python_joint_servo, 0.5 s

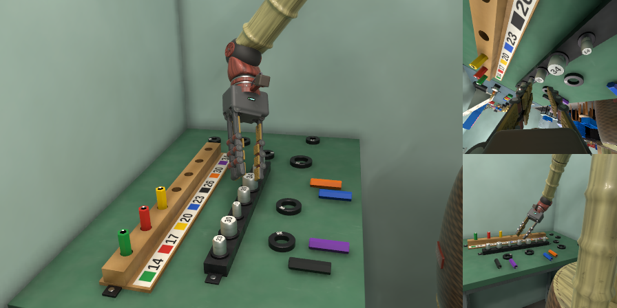R joints 15 33 23 84 40 72 9, 594 28 892, -18 68 -71, -77 -55 -33, 35. Torso joints 166. Camera 419 789 1268, 24 -88 -40, -97 -25 -3
arm.servo_j([0.257, 0.569, 0.394, 1.467, 0.698, 1.250, 0.150])
arm.gripper.move(0.035)
torso.move(0.166)

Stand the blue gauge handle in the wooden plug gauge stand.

arm.servo_j([0.229, 0.315, 0.473, 1.699, 0.515, 0.977, -0.050])
